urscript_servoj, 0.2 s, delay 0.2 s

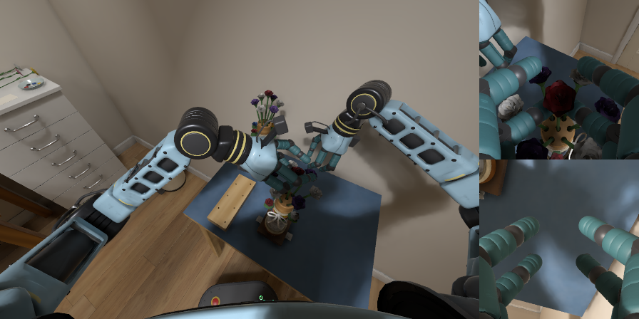R joints 48 61 -40 111 -99 99 -124, 452 -270 221, 4 16 -99, 96 -28 0, 31, tips 18 -23 131, 19 24 131, -19 23 131, -19 -24 131. L joints 48 15 -51 121 76 -68 78, 329 -149 348, -10 -88 -47, -99 10 2, 27, tips 19 22 132, 19 -22 131, -19 -8 128, -19 9 128. Torso joints 755. Base. Camera 130 -7 649, 63 -5 -78, -7 -100 0
servoj([0.8369, 1.0655, -0.7061, 1.9340, -1.7294, 1.7272, -2.1563]) # right
rq_move(185) # right
set_thumb([0.018, -0.023, 0.131]) # right
set_index([0.019, 0.024, 0.131]) # right
set_middle([-0.019, 0.023, 0.131]) # right
set_ring([-0.019, -0.024, 0.131]) # right
servoj([0.8364, 0.2646, -0.8842, 2.1049, 1.3216, -1.1796, 1.3569]) # left
rq_move(193) # left
set_thumb([0.019, 0.022, 0.132]) # left
set_index([0.019, -0.022, 0.131]) # left
set_middle([-0.019, -0.008, 0.128]) # left
set_ring([-0.019, 0.009, 0.128]) # left
set_torso([0.755])
set_base([0.000, 0.000, 0.0000])

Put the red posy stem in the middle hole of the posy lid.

set_index([0.019, 0.023, 0.131]) # right
set_ring([-0.019, -0.023, 0.131]) # right
servoj([0.8373, 0.2643, -0.8842, 2.1047, 1.3219, -1.1806, 1.3576]) # left
rq_move(180) # left
set_thumb([0.019, 0.026, 0.132]) # left
set_index([0.019, -0.026, 0.131]) # left
set_middle([-0.019, -0.012, 0.128]) # left
set_ring([-0.019, 0.012, 0.128]) # left
set_base([0.000, 0.000, -0.0001])
